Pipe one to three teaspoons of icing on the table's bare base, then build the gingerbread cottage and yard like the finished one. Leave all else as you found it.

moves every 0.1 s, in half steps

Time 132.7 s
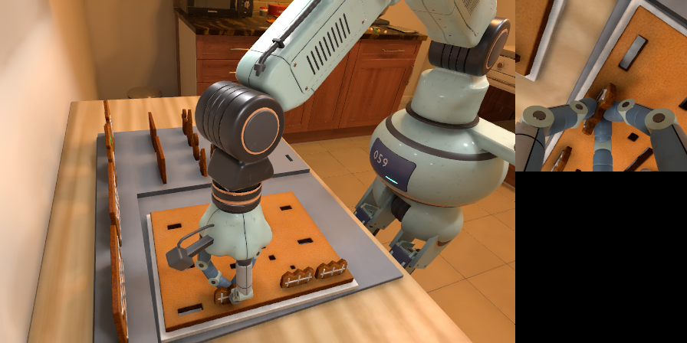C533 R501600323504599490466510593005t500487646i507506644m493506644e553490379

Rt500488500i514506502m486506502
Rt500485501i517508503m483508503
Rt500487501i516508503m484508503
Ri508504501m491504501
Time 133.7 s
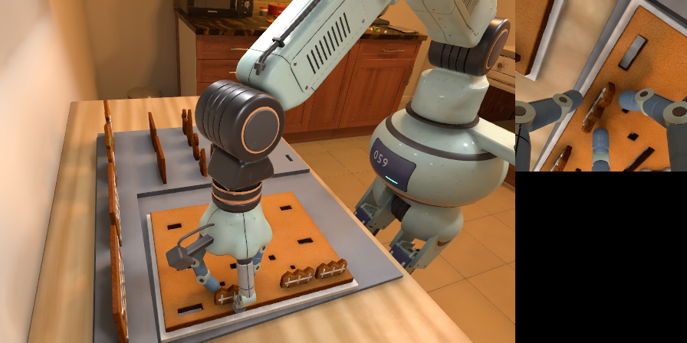C533 R501599323504599490466510593042t500471647i524514646m475514647e553490379

R501450526501490502500
R503448554501480502500
R503458583502470503500
R502474607502462503500
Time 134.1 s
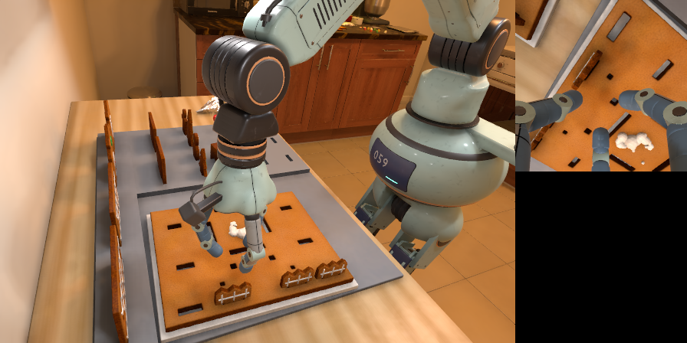C533 R502589334503600491452509588042t500471647i525514646m475514647e555478386

R504486616502456503500
R504490620502456503500
R505492622502454503500
R505492622502454503500
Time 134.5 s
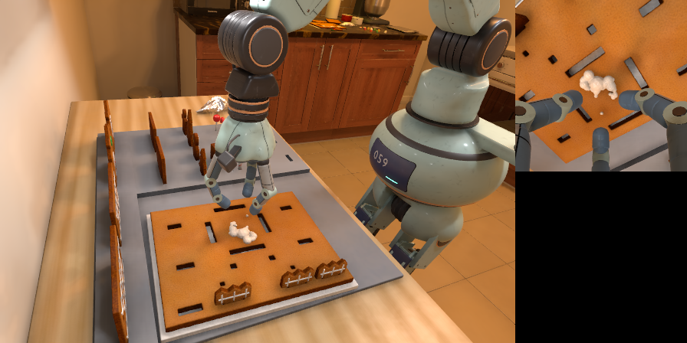C533 R503586360503600493426507567042t500471647i525514646m475514647e556466400

R504494620503456505500
R505494622505456504500
R504492620504454502500
R504492623504454502500
